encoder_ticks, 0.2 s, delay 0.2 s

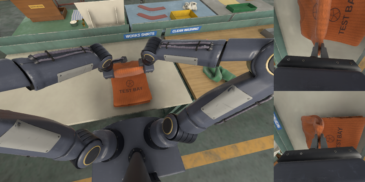R joints 17 13 47 115 -50 53 -36, 437 -131 217, 42 0 -91, -91 -1 -42, 7. L joints -36 15 -3 112 -40 48 -34, 435 73 216, 42 0 -91, -91 -1 -42, 8. Torso joints 476. Base. Camera 36 -12 671, 47 -8 -88, -18 -98 0
2239,2193,2588,3362,1478,2649,1643,7,1636,2220,2015,3327,1589,2597,1660,8,476,0,0,2048

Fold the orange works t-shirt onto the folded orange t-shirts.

2234,2166,2575,3472,1441,2578,1723,6,1609,2208,2008,3434,1531,2538,1763,4,476,0,0,2048
